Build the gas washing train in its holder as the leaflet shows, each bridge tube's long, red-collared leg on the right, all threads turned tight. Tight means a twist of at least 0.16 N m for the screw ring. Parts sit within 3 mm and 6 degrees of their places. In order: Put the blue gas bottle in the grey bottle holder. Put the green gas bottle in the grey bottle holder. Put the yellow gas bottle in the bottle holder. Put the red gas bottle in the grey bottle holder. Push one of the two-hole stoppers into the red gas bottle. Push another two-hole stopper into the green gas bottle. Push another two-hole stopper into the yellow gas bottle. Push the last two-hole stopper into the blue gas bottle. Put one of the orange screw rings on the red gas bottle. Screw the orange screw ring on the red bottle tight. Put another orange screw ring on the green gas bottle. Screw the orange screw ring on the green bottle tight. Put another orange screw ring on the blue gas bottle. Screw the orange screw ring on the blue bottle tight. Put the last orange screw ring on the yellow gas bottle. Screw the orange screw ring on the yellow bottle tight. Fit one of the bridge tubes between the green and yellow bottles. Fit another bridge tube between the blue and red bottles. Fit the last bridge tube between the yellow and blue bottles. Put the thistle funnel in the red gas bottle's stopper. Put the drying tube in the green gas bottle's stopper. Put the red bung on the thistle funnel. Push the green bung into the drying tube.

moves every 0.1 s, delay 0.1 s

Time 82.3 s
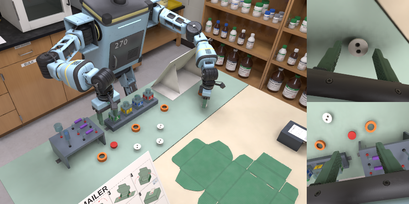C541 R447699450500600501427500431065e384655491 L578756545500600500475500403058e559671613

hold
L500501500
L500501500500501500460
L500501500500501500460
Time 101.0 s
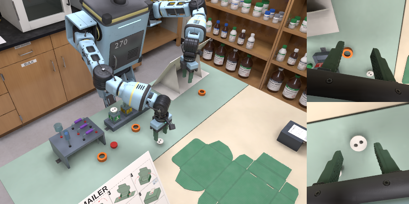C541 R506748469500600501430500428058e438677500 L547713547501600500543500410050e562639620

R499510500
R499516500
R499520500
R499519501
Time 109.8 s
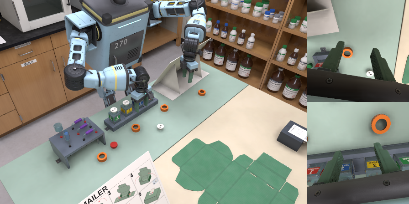C541 R485736507499600501437500423058e411671491 L547712547501600500543500410050e562638620

R545523478499477499500
R536520483500482499500
R525513488500488499500
R515508492499492499500
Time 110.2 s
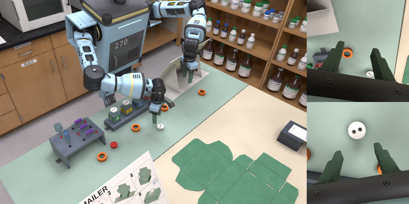C541 R504747498499600501466500406058e430676496 L548713547501600500543500410050e562639620

R507505496
hold
R500501500500500500500
R499500500
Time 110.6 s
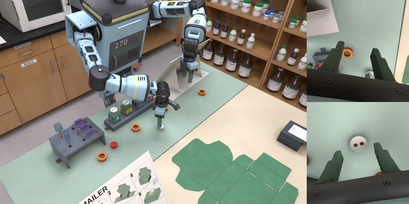C541 R508749496500600500473500404058e434677498 L547713547501600500543500410050e562639620

hold
R500504500
R500509499
R499515499
R499519499
R499517500
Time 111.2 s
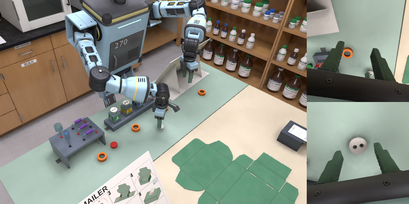C541 R508752495500600500473500404058e434679498 L547713547501600500543500410050e562639620

R499512501
R500506500
hold
R500501500
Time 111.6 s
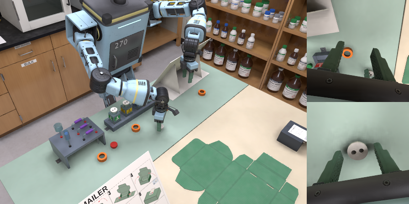C541 R507758495499600500473500404058e434681499 L547713547501600500543500410050e562639620

R500501500500500500460
R500501500500500500460
R500500500500500500460
R500500500500500500460
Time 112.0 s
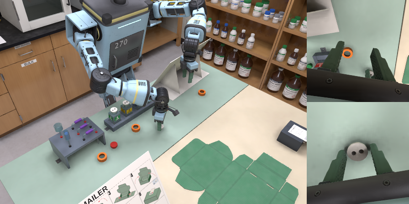C541 R508758495500600500473500404038e434682499 L547713547501600500543500410050e562639620

R500500500500500500490
R500500500500500500490
R500500500500500500490
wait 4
R499494501
R498486502500501500500
R492477508500504500500e491486492
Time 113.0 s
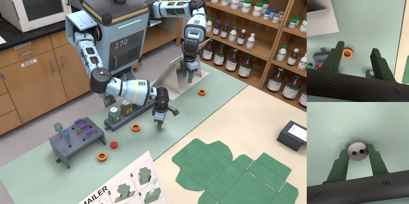C541 R507757495500600500473500404036e434681499 L547713547501600500543500410050e562639620

R486472517500507500500e484483490
R477468527500512501500e477484488
R470467535501515501500e473486489
R465467540501517501500e472487490
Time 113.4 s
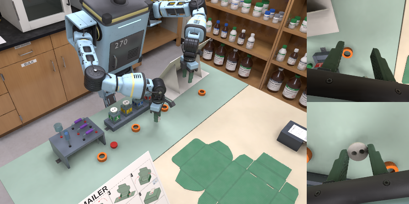C541 R502746502500600499463499407036e427675495 L548713547501600500543500410050e562639620

R465465540500518500500e475486492
R466467540501518501500e479488494
R468469538501517501500e483489496
R471479534501515501500e488492498
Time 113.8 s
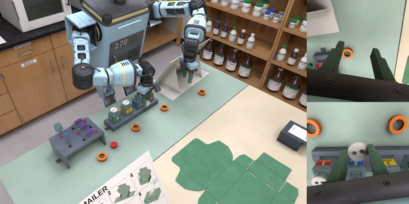C541 R487731519500600500440500420036e416669491 L547713548500600500543500410050e562639620

R474489530501513501500
R481496522500510501500
R489499514500506500500
R495501506
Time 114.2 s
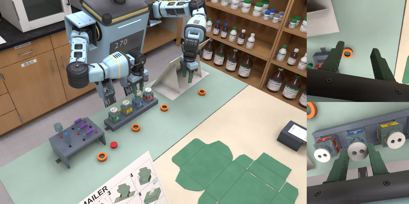C541 R476725531499600500426499433036e412667490 L547713547501600500543500410050e562639620

hold
R500500500
hold
R500501500
R501506500
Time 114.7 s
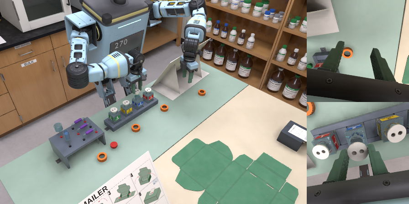C541 R475725533499600500425500434036e412668490 L547713547501600500543500410050e562639620

R502512501500499500500
R502515501500498500500
R502514500
R501512500
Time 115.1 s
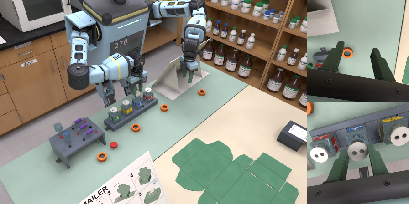C541 R476729533499600500426499433036e413670491 L547713547501600500543500410050e562639620

R500509500
hold
R500504500
hold
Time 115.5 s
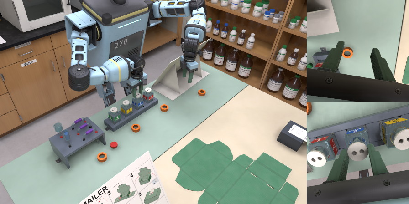C541 R476733533499600500426499433036e413672491 L547713548501600500543500410050e562639620

hold
R500503500500500500510
R500503500500500500509
hold
hold
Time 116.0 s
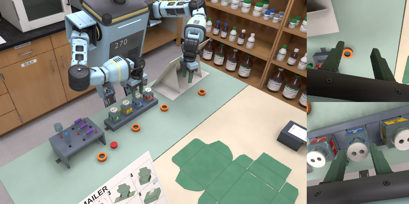C541 R476733533499600500426499433045e413672491 L547713548501600500543500410050e562639620

R500498500
R500495500
R500493500
R500493500
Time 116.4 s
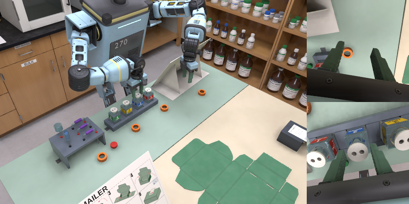C541 R476733533499600500426499433045e413672491 L547713547501600500543500410050e562639620

R500495500
hold
hold
R500500500500500500473
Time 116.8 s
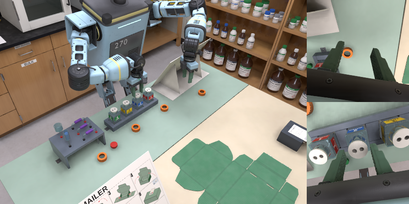C541 R476730533499600500426499433045e413671491 L547713547501600500543500410050e562639620

hold
hold
hold
R500501500
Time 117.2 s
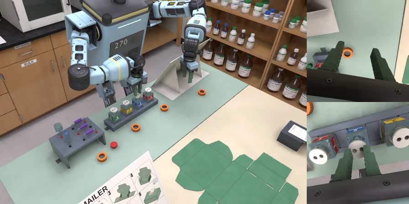C541 R476730533499600500426499433018e413671491 L547713547501600500543500410050e562639620

R500505500
R500509500
R500511500
R500514500
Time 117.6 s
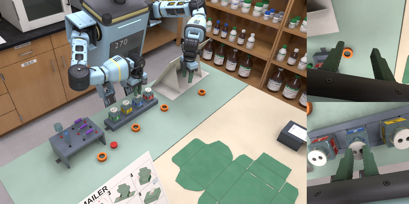C541 R476732533499600500426499433018e413672491 L547713547501600500543500410050e562639620

R500517500
R500516500
hold
hold
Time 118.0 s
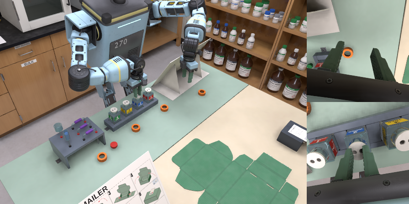C541 R476734533500600499426499433018e413673491 L547713548501600500543500410050e562639620

hold
hold
R500510500
R499502499e499497499
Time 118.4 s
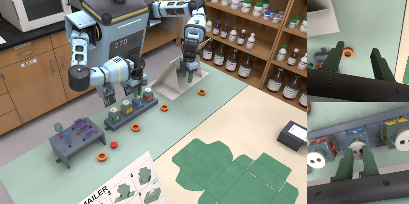C541 R476734533499600499426499433018e413673491 L547713548501600500543500410050e562639620

R496490495
R491478487500500500532
R481477474
R472486461
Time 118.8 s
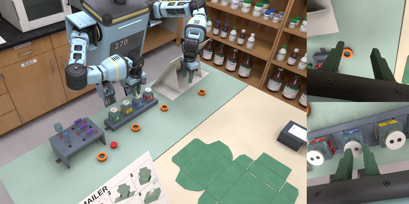C541 R474728529499600500426499433027e410670490 L548713547501600500543500410050e563639620

R466491452
R464491447
R463491446e447487510
R463491446
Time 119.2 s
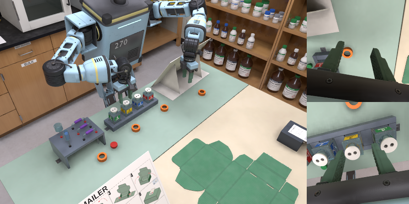C541 R459723508500600500426500433050e387665491 L547713547501600500543500410050e562639620

R463491446
R463491446
R462491446
R463491446
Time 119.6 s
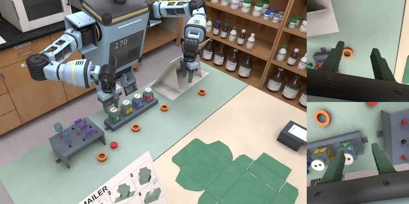C541 R443719485500600501426500433050e369661496 L547713547501600500543500410050e562639620

R463492446
R463491447
R467492451
R471493457
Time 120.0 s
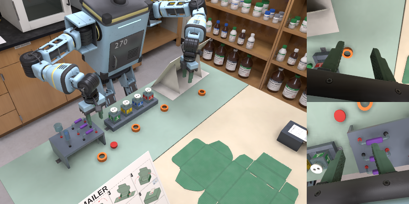C541 R426715462500600501426501433050e361660500 L547713547501600500543500410050e562639620

R480495470
R488497482
R496499491
hold
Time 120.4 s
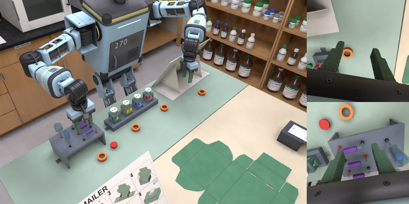C541 R419713450500600501426500433050e361660500 L547713547501600500543500410050e562639620

hold
R500500501499500500500
hold
hold
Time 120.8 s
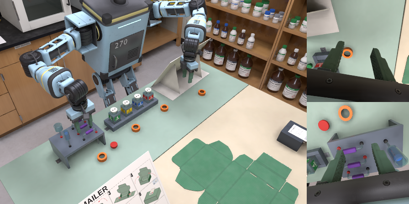C541 R419713450500600500426500433050e361660500 L547713547501600500543500410050e562639620

hold
B503504500
B509511500
R502500500 B516519500
B521526500
